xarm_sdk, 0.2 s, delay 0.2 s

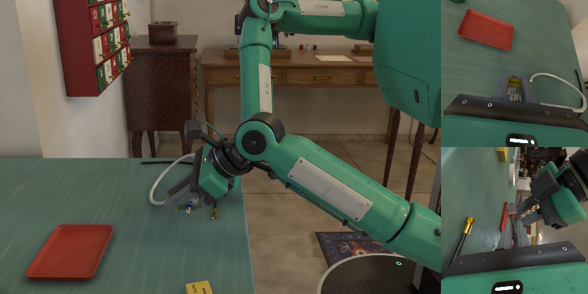R 687 228 72, 73 68 -10, -9 24 97, 11. L 732 264 76, 70 -28 -65, -17 -96 23, 24. Camera 731 940 453, -12 -92 -38, -99 13 0
right.set_servo_cartesian([686.9, 227.7, 72.5, 96.0, 13.4, 134.6])
right.set_gripper_position(82)
left.set_servo_cartesian([732.4, 264.4, 76.0, 161.0, -46.3, 3.7])
left.set_gripper_position(186)

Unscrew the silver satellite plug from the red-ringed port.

right.set_servo_cartesian([685.1, 223.6, 73.0, 96.0, 13.2, 134.8])
right.set_gripper_position(0)
left.set_servo_cartesian([732.3, 264.0, 76.5, 161.0, -46.3, 3.6])
left.set_gripper_position(3)
